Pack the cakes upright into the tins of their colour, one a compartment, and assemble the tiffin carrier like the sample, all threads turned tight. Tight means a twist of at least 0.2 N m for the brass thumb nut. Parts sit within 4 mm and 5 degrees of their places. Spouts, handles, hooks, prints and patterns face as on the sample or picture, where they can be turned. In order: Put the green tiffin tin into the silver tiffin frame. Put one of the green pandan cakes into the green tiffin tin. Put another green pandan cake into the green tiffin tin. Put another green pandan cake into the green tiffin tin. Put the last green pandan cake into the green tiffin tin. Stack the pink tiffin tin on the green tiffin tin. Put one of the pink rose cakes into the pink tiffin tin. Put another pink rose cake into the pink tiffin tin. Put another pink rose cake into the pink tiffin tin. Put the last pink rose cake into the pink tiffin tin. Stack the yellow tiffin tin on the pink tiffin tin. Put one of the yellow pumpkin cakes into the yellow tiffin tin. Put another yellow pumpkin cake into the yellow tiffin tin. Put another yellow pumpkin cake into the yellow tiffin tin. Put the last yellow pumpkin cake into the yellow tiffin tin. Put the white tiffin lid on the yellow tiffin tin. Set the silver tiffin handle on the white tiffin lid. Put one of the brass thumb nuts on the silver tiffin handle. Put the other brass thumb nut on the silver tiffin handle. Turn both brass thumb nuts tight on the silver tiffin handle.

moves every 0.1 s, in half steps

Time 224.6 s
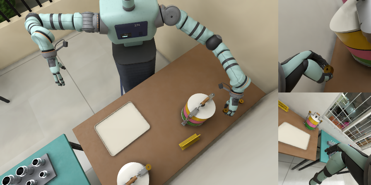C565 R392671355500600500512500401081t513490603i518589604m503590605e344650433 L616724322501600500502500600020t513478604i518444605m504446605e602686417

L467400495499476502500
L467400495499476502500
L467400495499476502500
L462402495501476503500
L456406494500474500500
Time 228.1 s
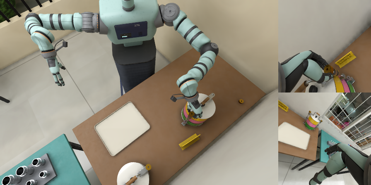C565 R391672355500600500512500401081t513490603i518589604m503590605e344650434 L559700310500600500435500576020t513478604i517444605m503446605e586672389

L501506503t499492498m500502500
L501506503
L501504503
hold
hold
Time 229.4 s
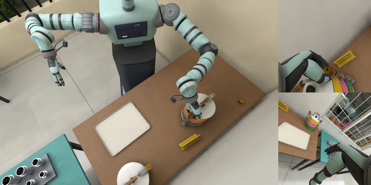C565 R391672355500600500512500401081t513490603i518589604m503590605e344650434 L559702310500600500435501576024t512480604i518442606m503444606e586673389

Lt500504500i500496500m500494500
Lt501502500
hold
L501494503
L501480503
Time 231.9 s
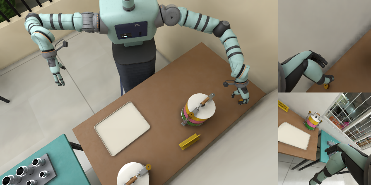C565 R392671355500600500512500401081t513490603i518589604m503590605e344650433 L633720337500600500438500579035t513485604i518437606m503436606e611673429

L572562529
L575560529498502499500
L573560528
L569560528
L560556523
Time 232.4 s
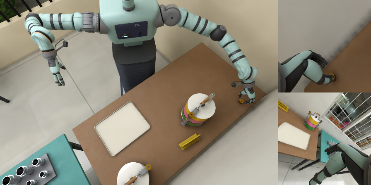C565 R392671355500600500512500401081t513490603i518589604m503590605e344650433 L654738344500600500440500580035t513485604i518436606m503436606e609681428

L537544516
L516530508501502498500
L504512502
hold
L497496501
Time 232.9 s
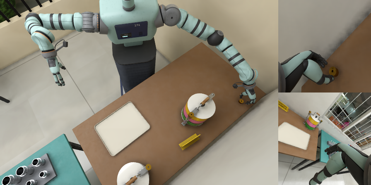C565 R392671355500600500512500401081t513490603i518589604m503590605e344650433 L660746346500600500441500581035t513485604i518437606m503436606e606685424

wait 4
L497496501
L496496500
L497496501
hold
hold
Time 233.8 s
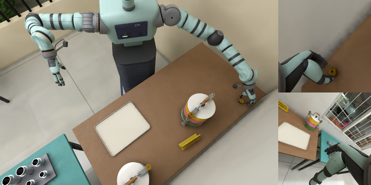C565 R392671355500600500512500401081t513490603i518589604m503590605e344650433 L659746346501600500441500580035t513485604i518436606m503436606e606685424

L495504502t500499500i500501500m500501500
L492514503
L495518502
L496516503t500497500i500504500m500504500
L498510504t500495500i500506500m500506500
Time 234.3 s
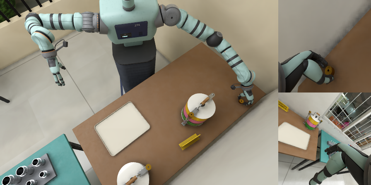C565 R392671355500600500512500401081t513490603i518589604m503590605e344650433 L658750346501600500441500581032t513483604i518438606m503438606e605687424

Li500506500m500506500
L499498502t500496500i500507500m500506500
L499498502t500496500i500507500m500506500
Lt500501500i500502499m500506499
Lt500501500i500501499m500506499
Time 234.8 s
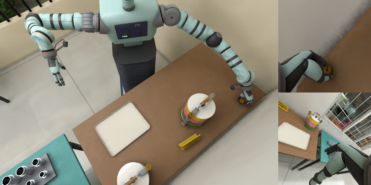C565 R392671355500600500512500401081t513490603i518589604m503590605e344650433 L658751346501600500441500580021t513480605i518445606m503447606e605688424

Lt500495499i500505499m500501499
Lt501489498i500508499
Lt501488497i500508498m501501499
R495500502
R486504497498504499500e497516501 Li499508498
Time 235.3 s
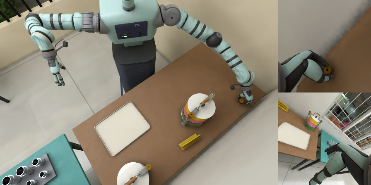C565 R391672355500600500512500401081t513490603i518589604m503590605e344650434 L658751346501600500441500580019t512479604i518447606m504448605e605688424

R475512492497508496500e497528501 Lm500503499
R466522488498512495500e497542496 Li499509497
R462534481499512493500e497562492 Lt502489498e497502496
R469548473498512490500e502578483
R481562466501510489500e508590470 Le499500497
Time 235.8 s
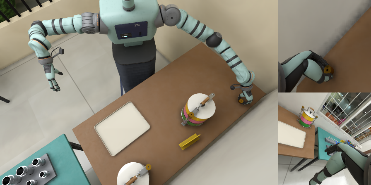C565 R383680350506600498502498400081t513490603i518589604m503590605e344665432 L658751346501600500441500580019t513479604i518447606m503449605e605688424

R504572455504504488500e517596453 Lt502488497
R536576446504498488500e530596435 Lt502487497i499509498
R568578440504490491500e544596417
R601568436503482495500e556582401 Lt501486497i499510497
R627554438502476501500e567566393
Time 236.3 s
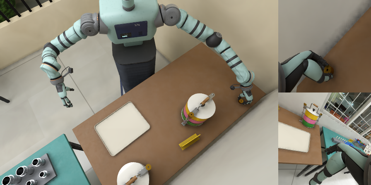C565 R397701334515599504507503400081t513490603i518589604m503590605e353690412 L658751346501600500441500580019t513479605i518447606m503449605e605688424

R641536445499472506500e577548391 Li500511496
R645518456496470509500e580532397 L499496502499500502500
R638506470493470510500
R622498480490474511500
R597494488490478511500
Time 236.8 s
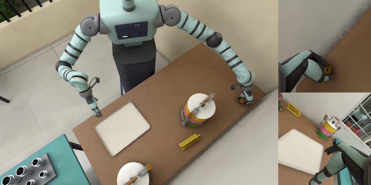C565 R435707322504600503533502406081t513490603i518589604m503590605e374697385 L658751346500600500441500580018t512479605i519447606m503449605e605688424

R567492495494484508500
R536492500496492503500
Lt503486497
R499498502498500499500 L496496503
hold
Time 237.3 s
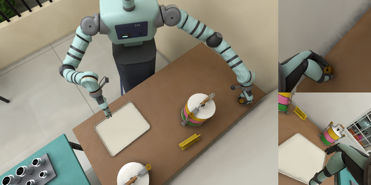C565 R445707321500600500540500408081t513490603i518589604m503590605e380696380 L658751346500600500441500580018t512479605i519447606m503449605e605688424

hold
hold
hold
R496496503
R496494504
hold
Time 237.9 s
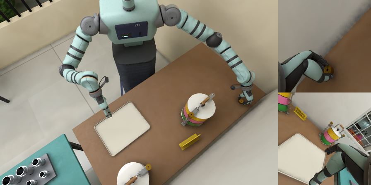C565 R444706322500600500540500408081t513490603i518589604m503590605e380696380 L658751346500600500441500580018t513479605i519447606m503449605e605688424

hold
Lt503486496m500501500
hold
L496488500
L493472496
L478452487500504500500
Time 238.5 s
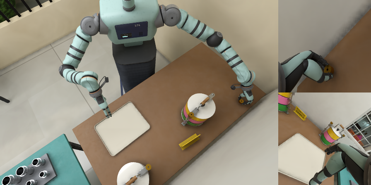C565 R444706322500600500540500408081t513490603i518589604m503590605e380696380 L658749346500600500441500580018t514478605i519446606m503448606e605687424

L456434471500508500500
L443426458500512500500
L436422453500514500500
L436420453500514500500
L436420453500512500500
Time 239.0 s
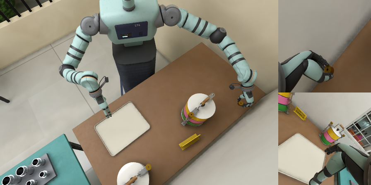C565 R444706322500600500540500408081t513490603i518589604m503590605e380696380 L643730334500600500450500586018t514478605i519446606m503448606e608680424

L435422456499512502500
L431422459499514502500
L428422466500514500500i498512496
L422424472500514500500
L418428481500514500500
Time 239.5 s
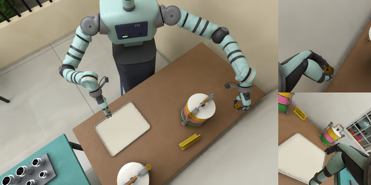C565 R444706322500600500540500408081t513490603i518589604m503590605e380696380 L624709323500600500461500592018t514478605i518446606m503448606e607673418

L416430489500514500500
L412432497499514502500
L410434502499514502500
L410436506500514500500
L409438508500512500500t501487497
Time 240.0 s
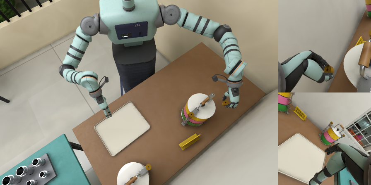C565 R444706322500600500540500408081t513490603i518589604m503590605e380696380 L600691322501600500474500596018t514478605i517446606m503448605e607667415

L407438507499512502500
L407438507501514503500
L407450507501514503500
L407470507502514501500
L420504507500512500500
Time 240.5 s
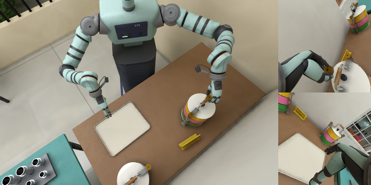C565 R444706322500600500540500408081t513490603i518589604m503590605e380696380 L574678323501600500486500599019t514479605i517446606m503448605e603661408

L446550505499508502500t500486496
L471568504
L491554504
L498530504500502500500
L498510504
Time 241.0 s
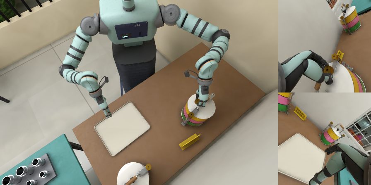C565 R444706322500600500540500408081t513490603i518589604m503590605e380696380 L567692324500600500490500599018t512478604i517446606m503448606e603668408

L499500502
hold
hold
hold
hold
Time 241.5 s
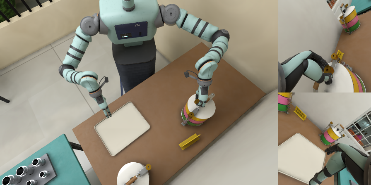C565 R444706322500600500540500408081t513490603i518589604m503590605e380696380 L567692324501600500490500600018t512478604i517446606m503448606e603668408

hold
hold
R499490502e492480498 L500492504
R498476504e479442498 L500476504e498472504
R500458504e474414503 L500456504e497446505
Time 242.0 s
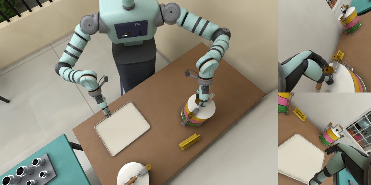C565 R444703321500600500540500408081t513490603i518589604m503590605e377690380 L567689324501600500490500600018t512478604i517446606m503448606e603665409

R499448506498498499500e480404504 L499446506e495438506
R498444504e485406504 L497446505e494442504
R497450501e492418503 L499450502e493448501
R498460499e496432504 L501460498e493454501
R500470500e497440505 L499470497e492462503
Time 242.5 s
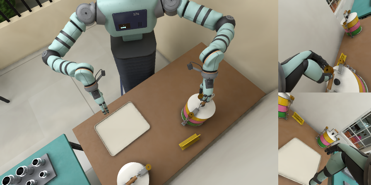C565 R444690322500600499541499409081t513490603i518589604m503590605e373665381 L567676324500600500490500599018t512478604i517446606m503448606e602649410

R500484500e500452504 Le493472501
R499496502502500501500e502476501 Lt502487497i500513496m500501500
Re501494498
hold
hold
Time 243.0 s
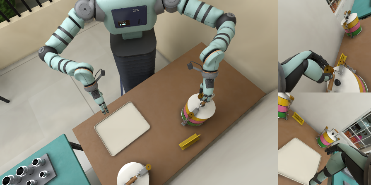C565 R444689321500600500541501409081t513490603i518589604m503590605e372659382 L567675324500600500490500599019t512479605i519447606m503448606e601645411

hold
B501500503
B503501513
B505502527
B507502541
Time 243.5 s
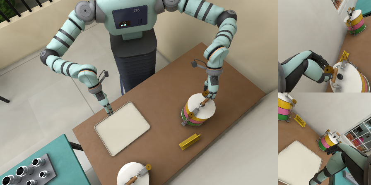C565 R452689318500600500546500411081t513490603i518589604m503590605e376658376 L575675328501600500484500599019t512479605i519447606m503448606e603645415

B510503552
Lt503487497 B512504561
B513505567
B514505570
B514505571
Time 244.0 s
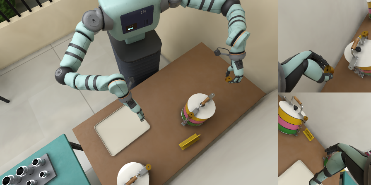C565 R492689310500600500567501426081t513490603i518589604m503590605e402658348 L608675350500600500460500592019t513479605i519447606m503448606e613645440

B513505568
B512504562
B510503554
B508503544
B506502531
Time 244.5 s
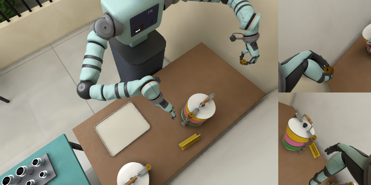C565 R525689311499600500581501441081t513490603i518589604m503590605e431658328 L631675374500600500442500581019t513479605i519447606m503448606e617645466

B503501517
hold
hold
hold
hold
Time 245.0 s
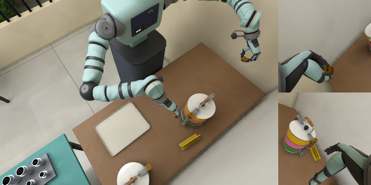C565 R528689312500600500582500443081t513490603i518589604m503590605e435658326 L632675377501600500440500580019t513479605i519447606m503448606e617645469

hold
hold
hold
Lt504487497i498512496
hold
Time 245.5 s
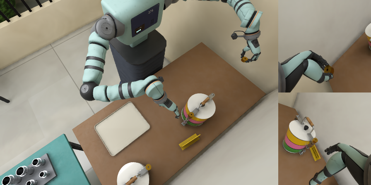C565 R528689312500600500582500443081t513490603i518589604m503590605e435658326 L632675377500600500440500580019t514479605i518447606m503448606e617645469

hold
R510500501500498500500t500505501i500495501m500495500 L488502493500502500500
R526502500500496500500t500510501i500490501m500489500 L478508481500504500500t501486497
R548506498500494500500t500511501i500488501m500488500 L463516464500508500500
R566510496500492500500t500512500i500488500m500488500 L446524449500512500500
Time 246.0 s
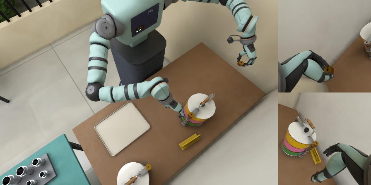C565 R536691311499600500584501446065t513500605i518578606m503579605e442660326 L626679370500600500444500583019t514479605i517447606m503448606e616647465

R578510496499490498500t500511500i500489500m500488500 L436528441500514500500
R585510496499490498500t500511500i500489500m500488500 L434528440498516501500
R582512498499490498500t500504500i500499500m500499500 L434530440498516501500t500487496
R571512500499490498500t501517498i500490499m500495499 L434530440500516500500
R545514500499494498500t500503500i500496500m500495500 L434530440500514500500
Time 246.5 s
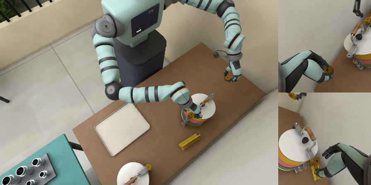C565 R558695310499600501589501454037t513516604i518564605m503567605e463662328 L608688353500600501457499590019t513479605i517447606m503448606e612654448

R521516499t500503500i500496500m500495500 L434528440497514499500
R504510500t500505500i500495500m500498500 L435528442497514499500
R498502501499498498500t499500500i500499500m500499500 L441526448500514500500
Rt500499500i500501500 L460526466500510500500
L481522486
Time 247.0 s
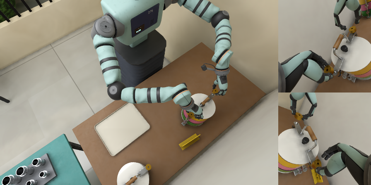C565 R559697309500600500589500455033t513517604i518562605m504563605e466664329 L594697340500600501467499595019t513479604i517447606m503448606e604660434

L493512497
Rt500499500
hold
hold
hold
L501504502
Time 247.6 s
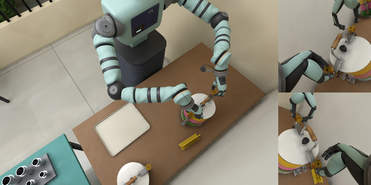C565 R559697309500600500589500455034t513516604i518563606m504563605e465664329 L594698339500600500467500594019t513479604i517447606m503448606e604661434

L504510502
L502510503
L499506503
L499506503
L499506503
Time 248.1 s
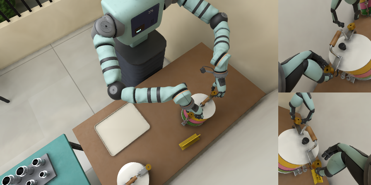C565 R559697309500600500589500455035t513516604i518563606m504563605e465664329 L594701339500600500467500594019t513479604i517447606m503448606e603663434

hold
L498498501
hold
hold
R498504504 Lt500485496i500513495
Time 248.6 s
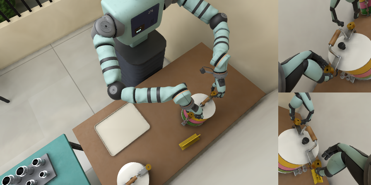C565 R559697309500600500589500455035t513516604i518563606m504563605e465664329 L594702339500600500467500594019t513479604i517447606m503448606e603663434

R499512506i500499500 Li500514495m500502499
R498516504t500505500i500496500m500499500 Lt501484496
R497516502t500501500i500499500
R499512503
R499508503t500502500i500497500m500498500
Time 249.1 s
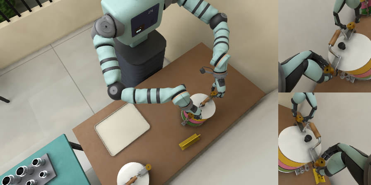C565 R559702310500600500589500455031t513518604i518561606m504562605e465666330 L594702339500600500467500594018t511479604i519447606m503448606e603663434

Rt500504500i500494500m500495500 L499498503
R498498501 L499500503
Rt500504500i500494500m500495500 L499500503
Rt500504500i500499500m500495500
Rt500502500m500495500 Lt504484496
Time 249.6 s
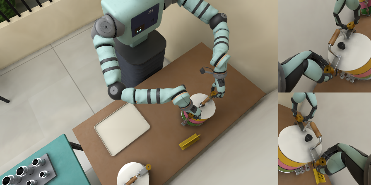C565 R559703310500600500589500455022t513522605i518557606m504556605e465667330 L594702339500600500467500594018t512479604i519447606m503448605e603663434

R498498501500504500500t500501500i500496499m500500499 L499498503498504501500
R498498501500520500500t500506498i500491498m500499499 L498498501498520501500
R499496503500538500500t501511497i499489497m500498499 L498498501500536500500
R499496503500552500500 L498498501500544500500
R499496503500560500500t502511497m500497499 L498498501500546500500
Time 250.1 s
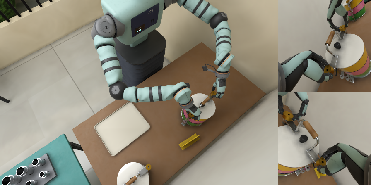C565 R559703310500600500574500433020t512523604i518555606m503555605e467667331 L594702339500600500490500600018t513479605i519447606m503449605e604663435

R499496503500562500500t503512497i499490497 L498498501499546498500
R498496501500564500500t503513497i500489497m500497499 L498498501499542498500
R498496501498564501500t503514496i500488497 L498498501500532500500t501484496i498514495m500500501
R498496501498560501500t503515496m500497499 L498498501500520500500
R499496503500542500500
